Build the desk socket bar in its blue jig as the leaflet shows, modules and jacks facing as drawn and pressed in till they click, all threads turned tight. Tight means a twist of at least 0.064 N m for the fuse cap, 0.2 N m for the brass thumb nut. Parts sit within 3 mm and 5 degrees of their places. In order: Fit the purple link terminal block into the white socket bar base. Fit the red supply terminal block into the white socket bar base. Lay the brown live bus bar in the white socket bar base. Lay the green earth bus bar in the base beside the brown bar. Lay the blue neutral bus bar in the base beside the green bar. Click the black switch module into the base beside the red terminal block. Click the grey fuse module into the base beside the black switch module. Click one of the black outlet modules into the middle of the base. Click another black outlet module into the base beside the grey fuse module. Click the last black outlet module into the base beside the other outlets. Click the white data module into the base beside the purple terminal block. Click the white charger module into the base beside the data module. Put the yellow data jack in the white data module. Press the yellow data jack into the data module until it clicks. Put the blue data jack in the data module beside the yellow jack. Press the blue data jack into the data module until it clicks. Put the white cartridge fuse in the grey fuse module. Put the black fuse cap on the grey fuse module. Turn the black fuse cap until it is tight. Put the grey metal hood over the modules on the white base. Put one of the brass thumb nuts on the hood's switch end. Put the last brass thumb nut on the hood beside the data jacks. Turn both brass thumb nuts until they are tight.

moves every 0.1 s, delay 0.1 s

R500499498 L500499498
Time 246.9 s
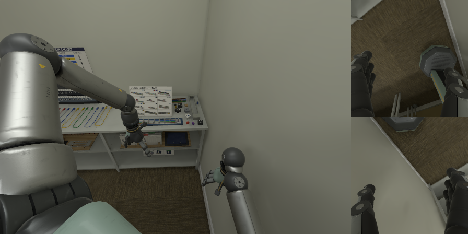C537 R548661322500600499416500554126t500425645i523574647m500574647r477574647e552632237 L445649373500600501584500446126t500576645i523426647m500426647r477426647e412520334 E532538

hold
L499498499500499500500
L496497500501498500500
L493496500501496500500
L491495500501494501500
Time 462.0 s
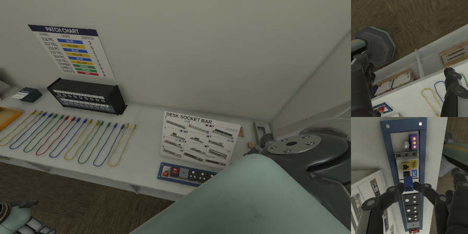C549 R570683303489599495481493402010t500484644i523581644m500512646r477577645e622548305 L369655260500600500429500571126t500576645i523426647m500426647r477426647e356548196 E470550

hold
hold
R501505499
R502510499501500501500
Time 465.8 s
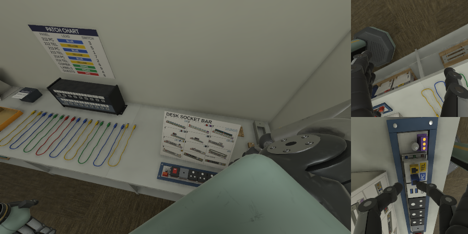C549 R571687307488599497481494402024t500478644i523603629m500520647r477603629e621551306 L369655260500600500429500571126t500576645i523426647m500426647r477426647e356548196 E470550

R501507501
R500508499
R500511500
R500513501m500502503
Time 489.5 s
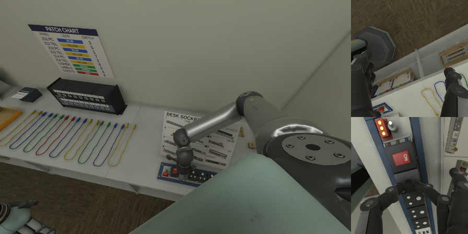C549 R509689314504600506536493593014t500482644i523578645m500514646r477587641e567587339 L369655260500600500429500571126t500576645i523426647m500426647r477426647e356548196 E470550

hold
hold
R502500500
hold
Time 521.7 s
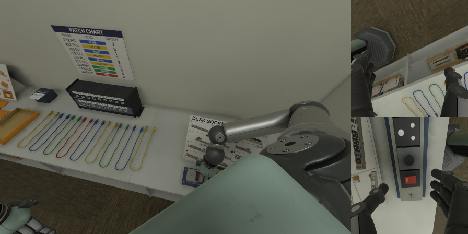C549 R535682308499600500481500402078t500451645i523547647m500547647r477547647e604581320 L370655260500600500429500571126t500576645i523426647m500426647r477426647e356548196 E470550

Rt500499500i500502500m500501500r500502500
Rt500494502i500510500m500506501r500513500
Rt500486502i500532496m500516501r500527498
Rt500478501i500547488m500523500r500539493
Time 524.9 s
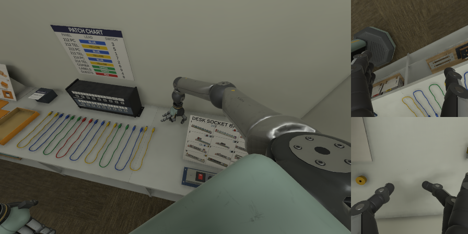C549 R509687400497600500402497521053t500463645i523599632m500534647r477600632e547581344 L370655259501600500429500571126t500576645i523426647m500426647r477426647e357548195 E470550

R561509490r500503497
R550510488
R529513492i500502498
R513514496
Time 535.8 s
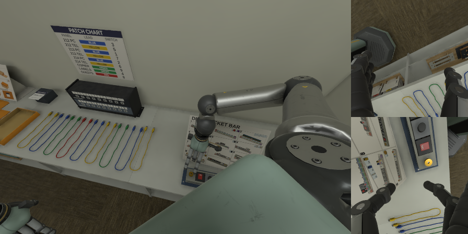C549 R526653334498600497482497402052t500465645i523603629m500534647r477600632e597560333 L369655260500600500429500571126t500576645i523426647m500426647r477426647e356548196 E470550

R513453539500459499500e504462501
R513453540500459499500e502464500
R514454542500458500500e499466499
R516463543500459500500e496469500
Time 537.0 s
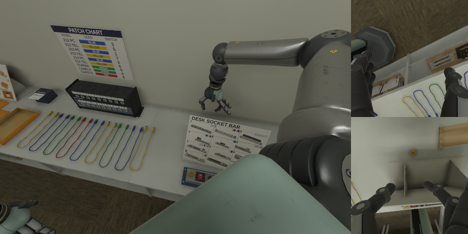C549 R548647384503600498598496478052t500464645i523603629m500534647r477600632e591542337 L369655259500600500429500571126t500576645i523426647m500426647r477426647e356548195 E470550

R511564502e492537507
R510564501501500500500
R510563501
R509560501
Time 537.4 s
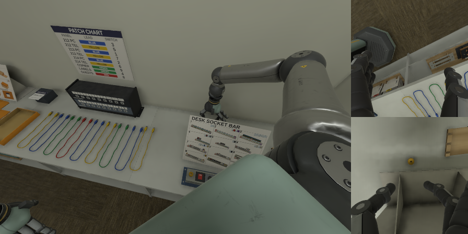C549 R553671386504600498598496479052t500464645i523603629m500534647r477600632e586556340 L369655259500600500429500571126t500576645i523426647m500426647r477426647e356548196 E470550

R509557500
R505544499501500501500
R503529498
R501514498
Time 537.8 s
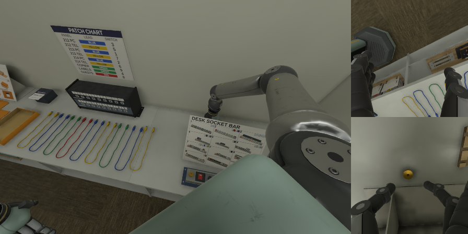C549 R556694387503600498598496479052t500464645i523603629m500534647r477600632e579567342 L369655259500600500429500571126t500576645i523426647m500426647r477426647e356548195 E470550

R500504498501500500500
hold
hold
hold
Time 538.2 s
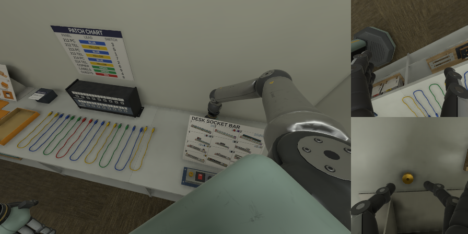C549 R556695387503600499598496479052t500464645i523603629m500534647r477600632e579567342 L369655259500600500429500571126t500576645i523426647m500426647r477426647e356548196 E470550

hold
R500506499t500503500m500496500r500503497
R499512498t500505500m500495500
R499513498m500495500
R500512499t500505500m500495500r500503497
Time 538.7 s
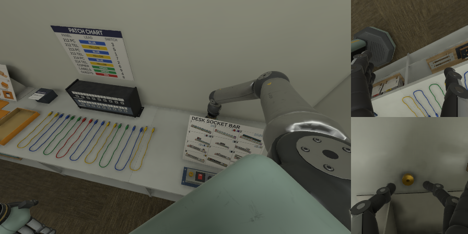C549 R556698386503600499598496479046t500467645i523603629m500531647r477599632e576570342 L369655259500600500429500571126t500576645i523426647m500426647r477426647e356548196 E470550

R500512500t500505500m500495500
R500511499t500505500m500495500
R500506499t500505500m500495500
Rt500504501m500495500
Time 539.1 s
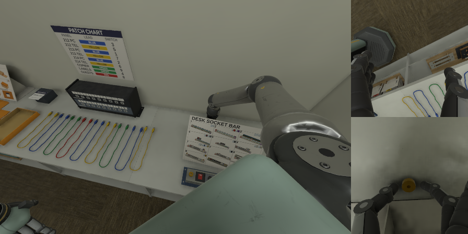C549 R555703387503600499598497479034t500473644i523603629m500525647r477599633e574574342 L369655260500600500429500571126t500576645i523426647m500426647r477426647e356548196 E470550

R502502498500500500500t500504501m500495500
Rt500504500m500495500
R503502498t500505500m500494500
Rt500506500m500494500
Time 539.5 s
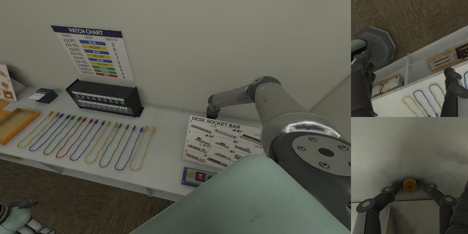C549 R555703387502600500598498479028t500474645i523603629m500520647r477599633e575574342 L370655260500600500429500571126t500576645i523426647m500426647r477426647e356548196 E470550

Rm500494500
Rt500503500m500499500
Rt500508497i500499501m500488495r500503498
Rt500516494i500496504m500476489r500499500
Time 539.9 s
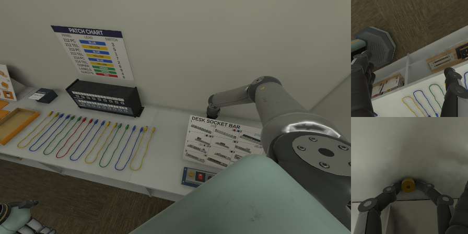C549 R555703387502600500598498479022t500477645i523602629m500516647r477600632e575573342 L370655260500600500429500571126t500576645i523426647m500426647r477426647e356548196 E470550

R503500498t500522491i500492506m500468483r500496503
R503490498i500492506m500470484r500494505
R501476499t500519493i500494505m500473487r500494505
R498459500500498500500t500510497i500493505m500486495r500493505
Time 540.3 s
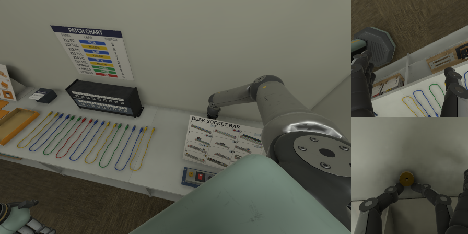C549 R556699386503600499598497479000t500487642i523595635m500500639r477595636e577570342 L369655259500600500429500571126t500576645i523426647m500426647r477426647e356548195 E470550

R496449499500495500500t500507498i500493504m500494499r500494504
R494443500500493500500t500494503i500509493m500511506r500510492e516465498
R495462499500495500500t500498503m500507506
Rt500500502m500504505
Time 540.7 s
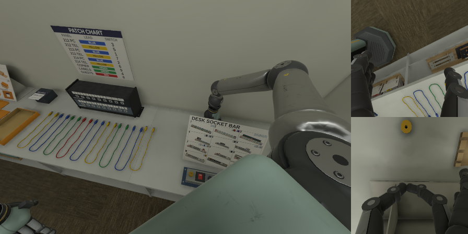C549 R553678387503600500599498486003t500485644i523598633m500506644r477598633e585557341 L369655260500600500429500571126t500576645i523426647m500426647r477426647e356548196 E470550

R501500499499499499500t500502501
R500500500t500504500m500497500
R500499500500500500500t500504500
R501499499t500504500
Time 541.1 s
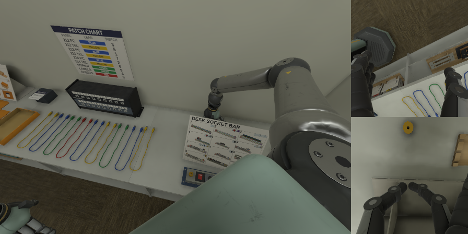C549 R553678387503600500599497487000t500488645i523601631m500505647r477602630e584557341 L369655259500600500429500571126t500576645i523426647m500426647r477426647e356548195 E470550

Rt500504500
R500499500500503500500t500499500m500506500
R501499505499511500500t500495500m500509500
R503499510499521500500t500491500m500512500
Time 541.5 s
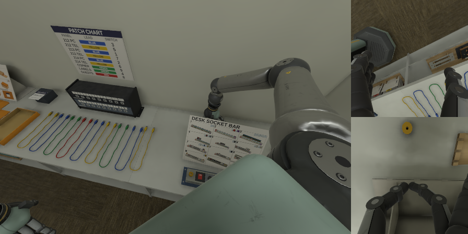C549 R553678388503600499598497480002t500488645i523601631m500509646r477602630e583558341 L369655260500600500429500571126t500576645i523426647m500426647r477426647e356548196 E470550

R504498515498533501500t500489500m500512500
R505498519498541501500t500488500m500512500
R506499520498543501500t500487500m500512500
R505501518499543501500t500487500m500513500
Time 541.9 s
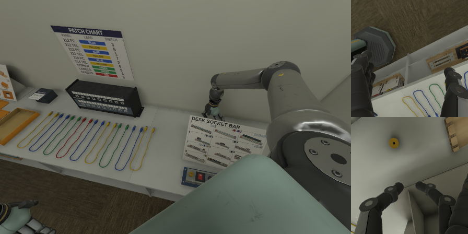C549 R556678396500600495572497431028t500476645i523601631m500522646r477602630e579562343 L369655259500600500429500571126t500576645i523426647m500426647r477426647e356548195 E470550

R505502517499544502500t500488500m500512500
R504503515499543502500
R504504511499544502500
R503505509500544502500t500497500
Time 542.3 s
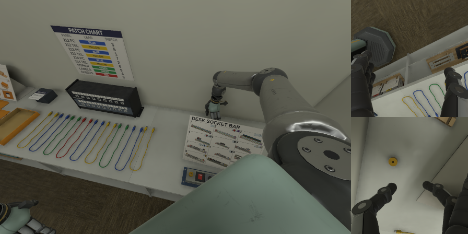C549 R557680403493600496505496400051t500465645i523601631m500534647r477602630e575568343 L369655259500600500429500571126t500576645i523426647m500426647r477426647e356548195 E470550

R503505508501543502500
R502505507501544503500
R503505506501544503500
R502506506502544502500
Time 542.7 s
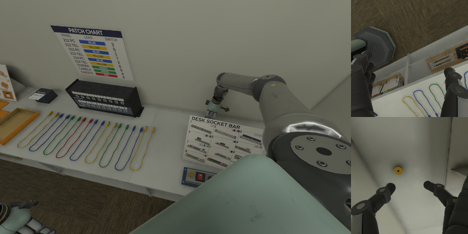C549 R558683407489599504442496419052t500464645i523601631m500534647r477602630e578573341 L369655259500600500429500571126t500576645i523426647m500426647r477426647e356548195 E470550

R502507507502544501500
R501508507502543502500
R501508505502543501500
R501508504503543501500e501509497
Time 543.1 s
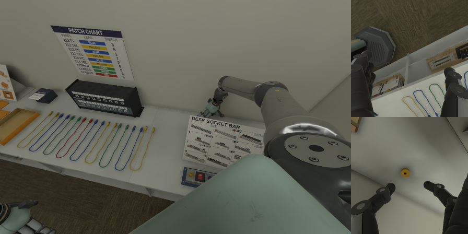C549 R559687410493599513404497471052t500464645i523601631m500534647r477602630e580578338 L369655259500600500429500571126t500576645i523426647m500426647r477426647e356548195 E470550

R500509504503537501500e496509499
R501511503502528500500e489510501
R500515503501515500500
R501516502
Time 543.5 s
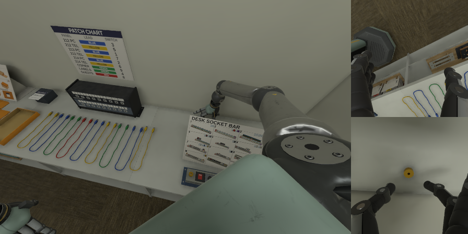C549 R559692412497599517400497504052t500464645i523601631m500534647r477602630e577582338 L369655260500600500429500571126t500576645i523426647m500426647r477426647e356548196 E470550

R501510500
hold
hold
hold
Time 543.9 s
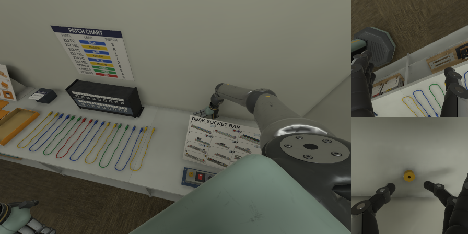C549 R560695412497598517400497504052t500464645i523601631m500534647r477602630e575583338 L369655259500600500429500571126t500576645i523426647m500426647r477426647e356548195 E470550

hold
hold
R499498499
hold
hold
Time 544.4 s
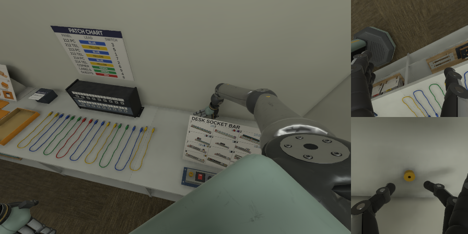C549 R559695412497598517400497504052t500464645i523601631m500534647r477602630e575583338 L369655259500600500429500571126t500576645i523426647m500426647r477426647e356548196 E470550

R500505499t500501500m500499500
R499512499t500504500m500496500
R498514499t500505500m500495500
R499513500t500505500m500495500
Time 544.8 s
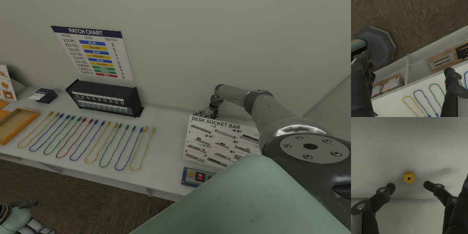C549 R559698413497598517400497504049t500466645i523601631m500532647r477602630e570586338 L369655259500600500429500571126t500576645i523426647m500426647r477426647e356548196 E470550

R500513499t500505500m500495500
R501511498t500505500m500495500
R501505498t500505500m500495500
R500501498t500505500m500495500
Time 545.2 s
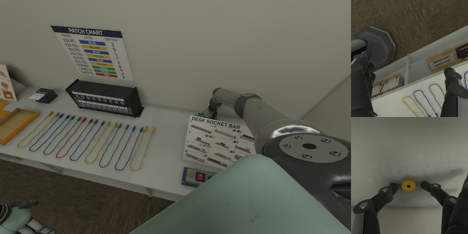C549 R559703413498598517400497504037t500471645i523601631m500526647r477602630e565590338 L370655259500600500429500571126t500576645i523426647m500426647r477426647e356548196 E470550

R499501498500500501500t500505500m500495500
Rt500505500m500495500
Rt500505500m500495500
Rt500505500m500495500
